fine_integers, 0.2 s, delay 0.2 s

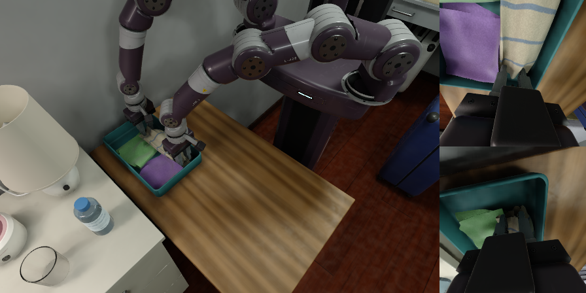R 428 -380 37, -1 1 -100, -100 0 1, 26. L 424 -179 36, -1 0 -100, -100 0 1, 26. Base. Camera 706 275 790, -43 -42 -80, -68 73 -2
42758,-38014,3687,-22243,22175,135,2595,42423,-17866,3627,22136,-22221,-173,2628,0,0,0

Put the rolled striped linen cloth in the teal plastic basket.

42722,-38262,6690,-22280,22204,129,3095,42384,-17396,6724,22150,-22239,-108,3069,17,5,2
